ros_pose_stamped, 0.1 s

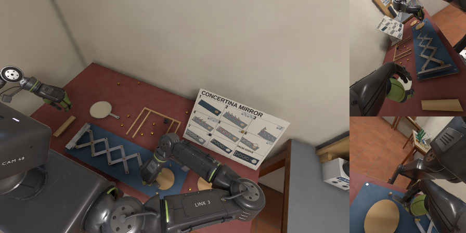R 197 -188 88, -4 2 -100, -95 31 4, 0, tips 15 39 123, 22 52 124, 6 57 125, -10 43 56, -22 41 51. L 294 359 160, 1 0 -100, -35 94 0, 22, tips 15 -29 124, 24 -65 125, 6 -66 125, -10 -40 66, -22 -39 60. Base. Camera 77 -300 838, 52 18 -84, 41 -91 6
right_pose: {position: {x: 0.1973, y: -0.1884, z: 0.0883}, orientation: {x: 0.588, y: -0.808, z: -0.018, w: 0.012}}
right_gripper: {position: 0.0001}
right_thumb: {thumb_x: 0.0155, thumb_y: 0.0392, thumb_z: 0.1232}
right_index: {index_x: 0.0223, index_y: 0.0521, index_z: 0.1238}
right_middle: {middle_x: 0.0058, middle_y: 0.0565, middle_z: 0.1254}
right_ring: {ring_x: -0.0101, ring_y: 0.0432, ring_z: 0.0558}
right_little: {little_x: -0.0219, little_y: 0.0415, little_z: 0.0510}
left_pose: {position: {x: 0.2940, y: 0.3591, z: 0.1597}, orientation: {x: -0.176, y: 0.984, z: -0.002, w: 0.002}}
left_gripper: {position: 0.0215}
left_thumb: {thumb_x: 0.0154, thumb_y: -0.0286, thumb_z: 0.1245}
left_index: {index_x: 0.0241, index_y: -0.0648, index_z: 0.1252}
left_middle: {middle_x: 0.0060, middle_y: -0.0655, middle_z: 0.1249}
left_ring: {ring_x: -0.0102, ring_y: -0.0401, ring_z: 0.0661}
left_little: {little_x: -0.0215, little_y: -0.0386, little_z: 0.0597}
base: {forward: 0.0000, left: 0.0000, turn_left: 0.000}

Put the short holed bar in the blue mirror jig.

right_pose: {position: {x: 0.2002, y: -0.1705, z: 0.0888}, orientation: {x: 0.650, y: -0.759, z: -0.017, w: 0.011}}
right_gripper: {position: 0.0000}
right_thumb: {thumb_x: 0.0163, thumb_y: 0.0447, thumb_z: 0.1213}
right_index: {index_x: 0.0225, index_y: 0.0527, index_z: 0.1239}
right_middle: {middle_x: 0.0056, middle_y: 0.0512, middle_z: 0.1229}
right_ring: {ring_x: -0.0102, ring_y: 0.0435, ring_z: 0.0557}
right_little: {little_x: -0.0215, little_y: 0.0415, little_z: 0.0509}
left_pose: {position: {x: 0.2939, y: 0.3592, z: 0.1597}, orientation: {x: -0.176, y: 0.984, z: -0.002, w: 0.003}}
left_gripper: {position: 0.0216}
left_thumb: {thumb_x: 0.0155, thumb_y: -0.0282, thumb_z: 0.1243}
left_index: {index_x: 0.0241, index_y: -0.0649, index_z: 0.1251}
left_middle: {middle_x: 0.0060, middle_y: -0.0659, middle_z: 0.1247}
left_ring: {ring_x: -0.0103, ring_y: -0.0400, ring_z: 0.0660}
left_little: {little_x: -0.0213, little_y: -0.0386, little_z: 0.0598}
